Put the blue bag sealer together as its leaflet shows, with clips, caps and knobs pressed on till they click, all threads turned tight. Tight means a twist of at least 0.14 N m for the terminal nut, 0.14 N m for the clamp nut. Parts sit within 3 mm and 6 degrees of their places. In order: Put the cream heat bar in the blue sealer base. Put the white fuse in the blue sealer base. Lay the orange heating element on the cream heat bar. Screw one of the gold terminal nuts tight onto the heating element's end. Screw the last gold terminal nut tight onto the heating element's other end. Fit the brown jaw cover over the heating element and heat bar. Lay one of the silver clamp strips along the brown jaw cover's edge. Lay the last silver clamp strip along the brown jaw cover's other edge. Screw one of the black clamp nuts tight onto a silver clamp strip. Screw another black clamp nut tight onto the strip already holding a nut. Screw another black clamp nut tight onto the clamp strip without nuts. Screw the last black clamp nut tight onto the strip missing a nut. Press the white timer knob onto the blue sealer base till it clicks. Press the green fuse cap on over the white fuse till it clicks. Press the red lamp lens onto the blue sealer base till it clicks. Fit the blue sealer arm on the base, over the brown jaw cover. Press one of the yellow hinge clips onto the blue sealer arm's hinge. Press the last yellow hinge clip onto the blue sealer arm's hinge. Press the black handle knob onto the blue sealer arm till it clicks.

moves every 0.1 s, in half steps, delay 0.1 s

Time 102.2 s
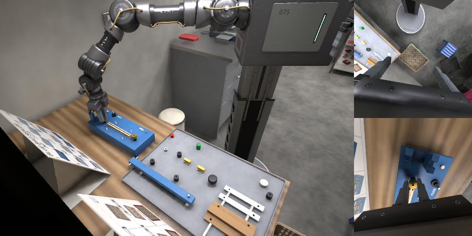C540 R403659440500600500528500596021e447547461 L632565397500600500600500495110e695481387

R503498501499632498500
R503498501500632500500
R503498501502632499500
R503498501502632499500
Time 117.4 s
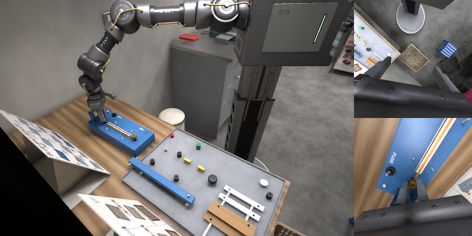C540 R403659440500600500508500400020e447548462 L632565397500600500600500495110e695481387

R500498500500504500500
hold
hold
R500498500500502500511
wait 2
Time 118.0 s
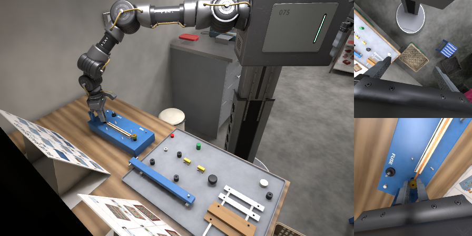C540 R403659440500600500506500400020e447548462 L632565397500600500600500495110e695481387

hold
hold
hold
R501488502
R505478497500498500510
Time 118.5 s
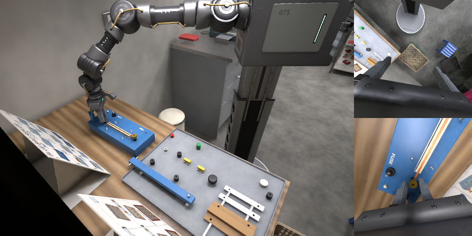C540 R403659440500600500506500400031e447548462 L633565397500600500600500495110e695481387

R522470482500490500500
R545474461500478500500
R573480436500464500500
R592488420500452500500
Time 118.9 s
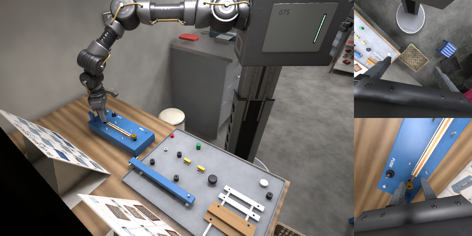C540 R408654436500600500514500401041e448545464 L632565397500600500600500495110e695481387

R606494408500446500500
R608498407500446500500
R610500406500446500500
R608502407499444498500
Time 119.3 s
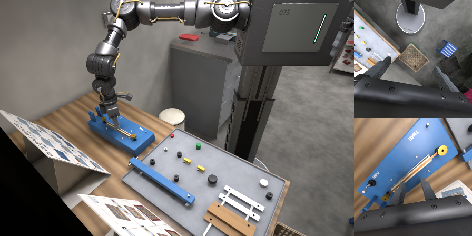C540 R427653419500600500546500411041e447544464 L633565397500600500600500495110e695481387

R607504406500444500500
R607506406502444499500
R609506405502446499500e505546426
R608506407500444500500e510542419
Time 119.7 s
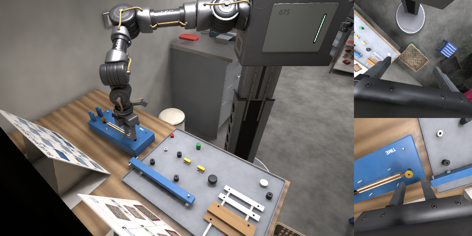C540 R447654401500600500575500434041e447551455 L633565397500600500600500495110e695481387

R607506406500444500500
R608508407500444500500
R608508407500446500500
R607510410500446500500
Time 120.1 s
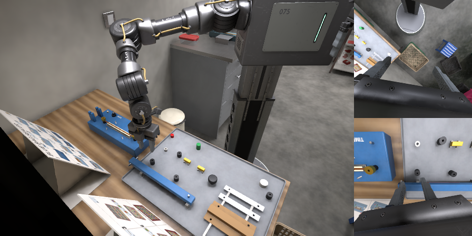C540 R467655384500600500594500465041e450560438 L633565397500600500600500495110e695481387

R606510408500446500500
R608512407500444500500e555524383
R608510407500446500500e560500380
R608510407500446500500e569494380
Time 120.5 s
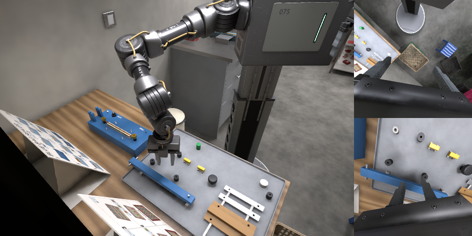C540 R487657366500600500600500500041e458567418 L632565397500600500600500495110e695481387

R606510408500446500500
R608514407500444500500
R608514407500444500500
R606516408500446500500
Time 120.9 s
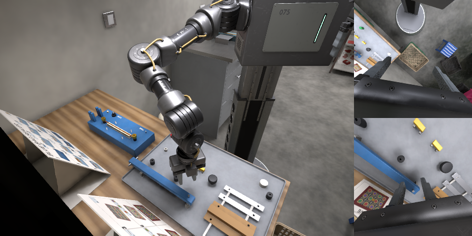C540 R507660349500600500594500535041e472568397 L633565397500600500600500495110e695481387

R605516406498446501500
R604520409498448501500
R599522416498450501500
R587522424498456501500
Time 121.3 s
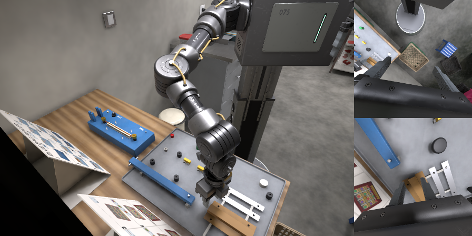C540 R526663331500600501576500565041e493570380 L633565397500600500600500495110e695481387

R565522442498466501500
R546522459497476499500
R523516479499486498500
R507508492
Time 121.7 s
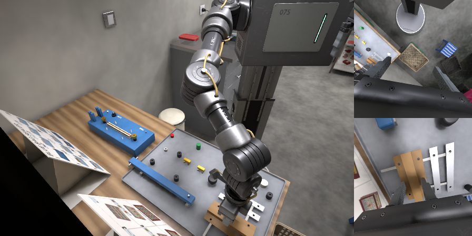C540 R538667321500600500561500579041e513572371 L633565397500600500600500495110e695481387

hold
hold
hold
hold
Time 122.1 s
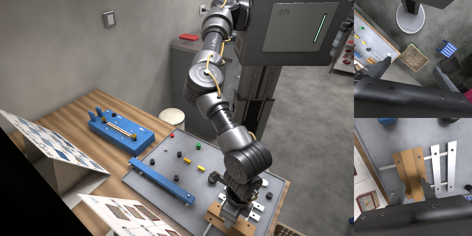C540 R538668321501600500560500580041e515573370 L632565397500600500600500495110e695481387

hold
R501500502
R501502502
hold
hold
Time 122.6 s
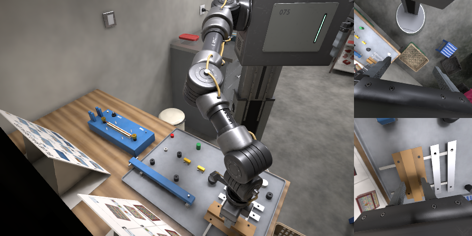C540 R539668321501600500560500580041e515573370 L633565397500600500600500495110e695481387

hold
R501506502
R501516502
R501528502
R501534502
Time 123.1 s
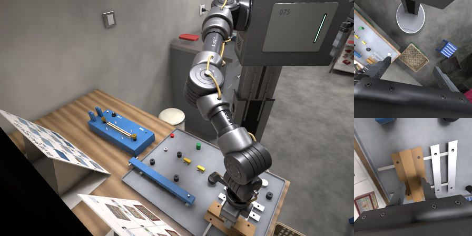C540 R539670321501600500560500580041e515574370 L633565397500600500600500495110e695481387

R501524502
R500510500
hold
R500500500499500503460
hold
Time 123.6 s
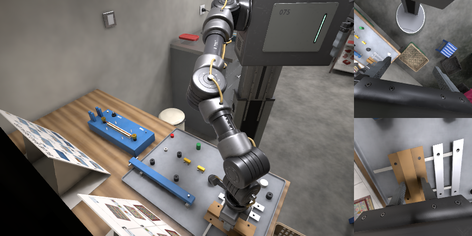C540 R539674321501600500560500580041e517576371 L633565397500600500600500495110e695481387

hold
hold
hold
hold
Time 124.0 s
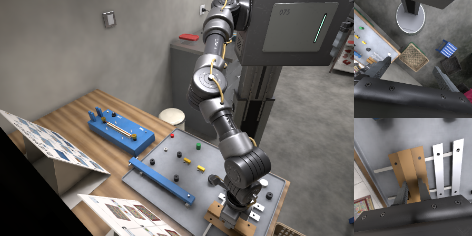C540 R539674321500600500560500580026e518576371 L633565397500600500600500495110e695481387

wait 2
R500484500e492482497
R499464503
R486442512
R470432529
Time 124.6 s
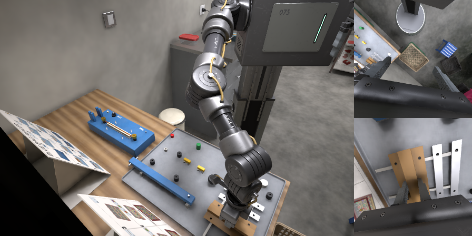C540 R539671321499600500560501580025e516574370 L633565397500600500600500495110e695481387

R441430552
R419436575
R401446588
R396458595e374456575
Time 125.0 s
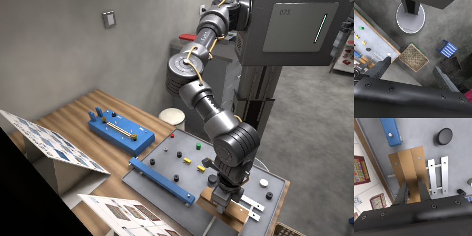C540 R530659329499600499560501580026e498566375 L633565397500600500600500495110e695481387

R395466598e384454581
R395472598504498498500e394460587
R393478599e399474598
R393482599e407482608
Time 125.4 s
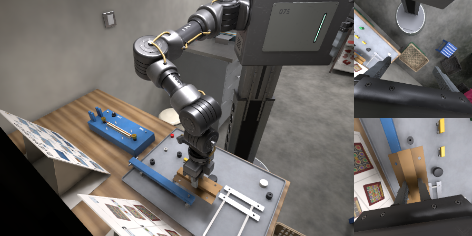C540 R510652347499600499559501580026e476559391 L633565397500600500600500495110e695481387

R393484599e416480612
R392486597500500500500
R391490598
R393492599
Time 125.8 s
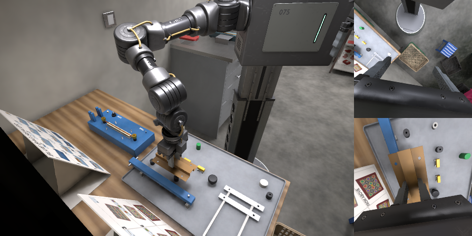C540 R490649365500600500559500581026e459555411 L632565397500600500600500495110e695481387

R393494599
R394496596
R392498597
R392500597
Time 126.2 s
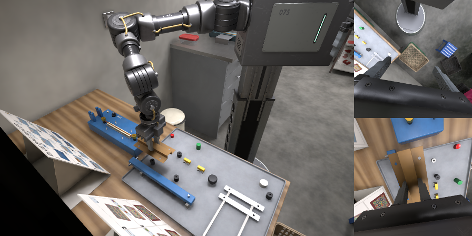C540 R470647384500600500559500581026e450553435 L633565397500600500600500495110e695481387

R391502598
R391506598
R392510597
R394514596501498502500
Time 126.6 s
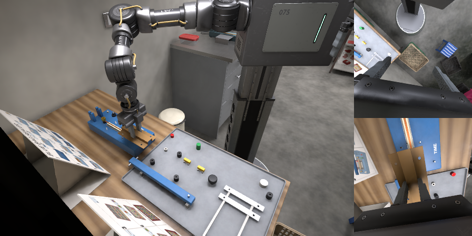C540 R450648402500600500559500581026e447550456 L632565397500600500600500495110e695481387

R400520591
R413526580
R434532560
R455534540
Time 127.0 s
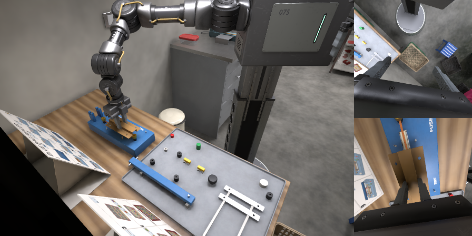C540 R431652419500600500558500581026e448548467 L633565397500600500600500495110e695481387

R478530518498500501500
R492522506
R502512499
R502506499
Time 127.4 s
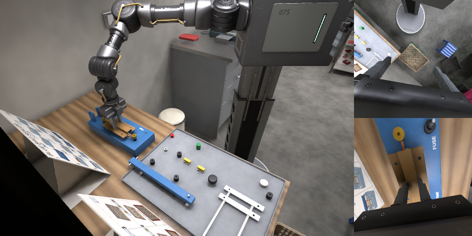C540 R425657425500600500558500581026e448548467 L632565397500600500600500495110e695481387

hold
hold
hold
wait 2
R502500499
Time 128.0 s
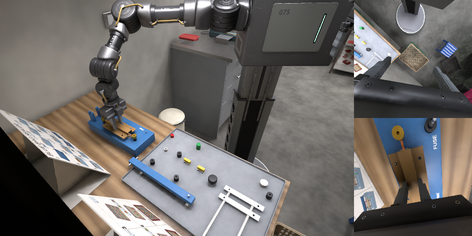C540 R425658424500600500558500581026e448548466 L632565397500600500600500495110e695481387

R501502497
R498504496500502500500
R499508498
R500510500
R500510500
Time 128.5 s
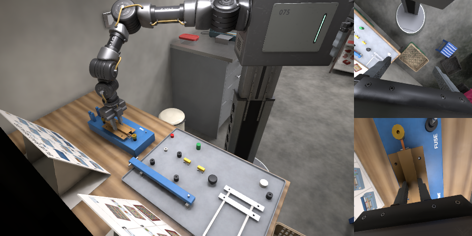C540 R425659424500600500559500581026e448549465 L633565397500600500600500495110e695481387

R501510502
R502510499
R502510499
R500510500
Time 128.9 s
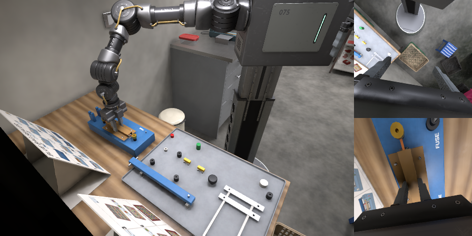C540 R425661424500600500559501581026e448549464 L633565397500600500600500495110e695481387

R501508502
hold
hold
hold
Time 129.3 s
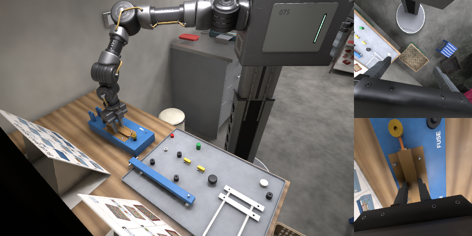C540 R425663424500600500559500581026e447550463 L632565397500600500600500495110e695481387

R500498500500500500511
hold
hold
R500500500
hold
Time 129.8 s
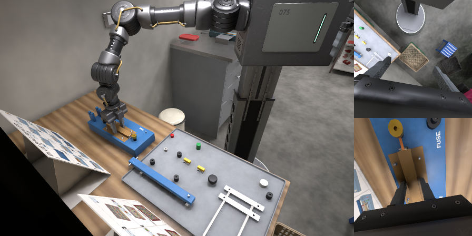C540 R425663424500600500559500581037e447550463 L633565397500600500600500495110e695481387

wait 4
R501484502
R504470498500500500494
R519460488
R545460473
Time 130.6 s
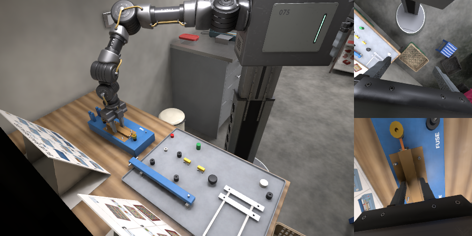C540 R425660424500600500559500581037e448549465 L632565397500600500600500495110e695481387

R577466452
R601476438
R618488427
R621496425
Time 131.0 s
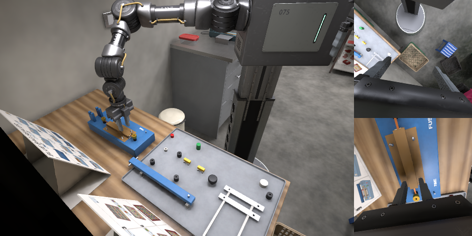C540 R437654417499600499559501581031e448548465 L633565397500600500600500495110e695481387

R622502422
R621504425
R622506427501502497500e508520400
R622508427
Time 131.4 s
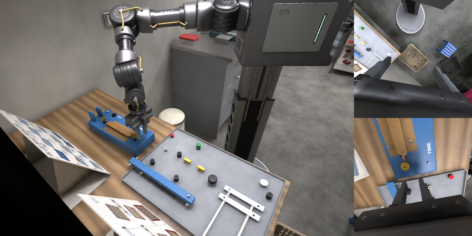C540 R460654402499600500559501581031e447552452 L633565397500600500600500495110e695481387

R620508423
R621512425
R621512425
R621514425e556526371
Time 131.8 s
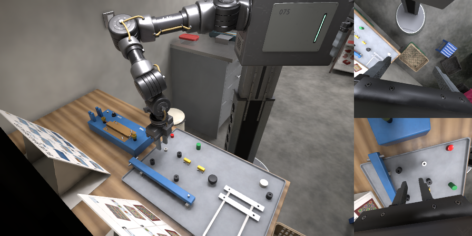C540 R482656388500600500559500580031e451556431 L633565397500600500600500495110e695481387

R621514425e565524373
R621516425e577522373
R622518427e583526384
R622520427
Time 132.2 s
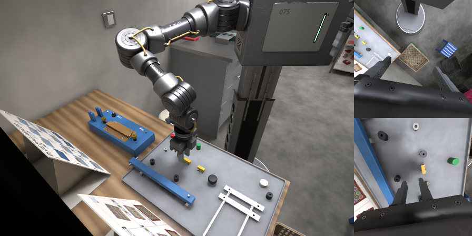C540 R505658374500600500559500580031e463561407 L633565397500600500600500495110e695481387

R620520428500500500500
R619520426
R621524425
R619526426
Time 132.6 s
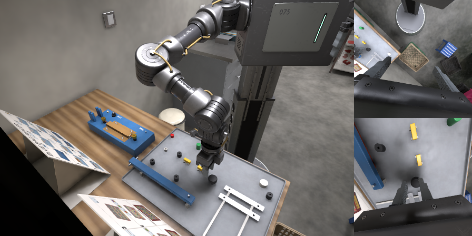C540 R527662360500600500560500580031e481566388 L633565397500600500600500495110e695481387

R613528431
R603530437e612522446
R577530452
R553528467
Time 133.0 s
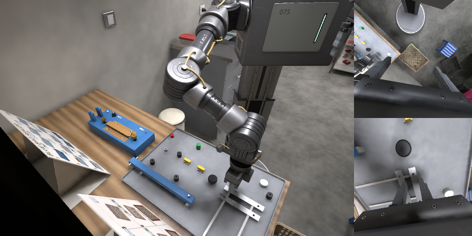C540 R549668347500600501560499580031e502572375 L633565397500600500600500495110e695481387

R526518485
R509508495
hold
R500500500
